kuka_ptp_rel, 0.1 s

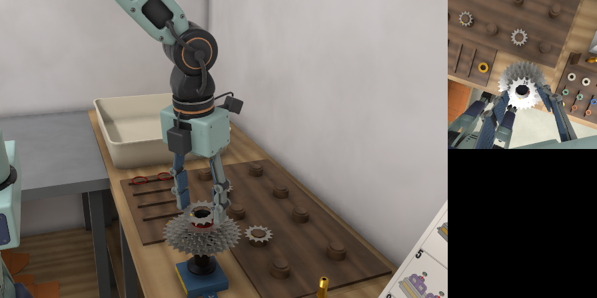R joints 75 25 59 126 -25 39 -33, 395 -134 174, 10 7 -99, 55 -84 0, 67. Torso joints 435. Base. Camera 171 -753 574, 36 84 -41, 93 -38 3

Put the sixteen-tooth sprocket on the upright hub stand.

PTP_REL {A1 -0.67, A2 0.31, A3 -0.51, A4 -0.05, A5 -0.39, A6 -0.25, A7 0.45}
GRIP(61.3)
